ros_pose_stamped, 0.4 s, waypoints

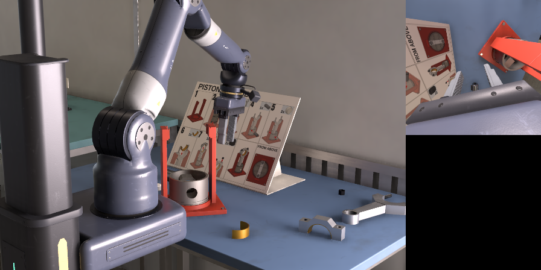R 516 107 162, -13 4 -99, -95 -29 12, 51. Base. Camera -804 -1074 624, 70 67 -25, 69 -72 0
pose: {position: {x: 0.5155, y: 0.1068, z: 0.1622}, orientation: {x: 0.801, y: -0.595, z: -0.064, w: 0.025}}
gripper: {position: 0.0513}
base: {forward: 0.0000, left: 0.0000, turn_left: 0.000}

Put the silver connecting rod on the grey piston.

pose: {position: {x: 0.5554, y: -0.0047, z: 0.1467}, orientation: {x: 0.603, y: -0.793, z: -0.071, w: 0.054}}
